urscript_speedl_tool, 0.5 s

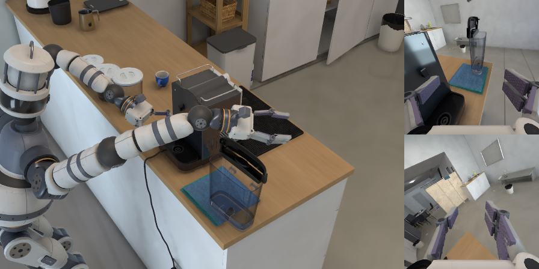R 229 836 1032, 99 16 3, -5 50 -87, 57. L -110 1032 1235, 79 33 -52, -56 5 -83, 120. Camera 1223, 1 64 77, 100 -1 0

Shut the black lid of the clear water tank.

speedl(in_tool([-0.061, 0.006, -0.120, 0.38, -0.68, -0.15]), a=5) # right
rq_move(219) # right
speedl(in_tool([0.007, 0.006, 0.028, 0.07, 0.06, -0.09]), a=5) # left
rq_move(0) # left
